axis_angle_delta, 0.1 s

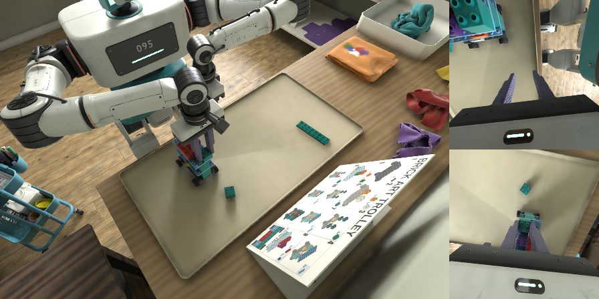R 435 -2 145, 0 0 -100, 8 -100 0, 30. L 279 109 94, 0 0 -100, -100 -9 0, 48. Base. Camera 804 -149 761, -47 27 -84, 56 83 -5

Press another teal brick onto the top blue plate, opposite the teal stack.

right position: 0.0 -0.1 -0.4; gripper: 4.8
left position: 0.1 0.0 0.0; rotation: 0.85 0.28 -0.45 0.2
base: 0.0 0.0 0.0
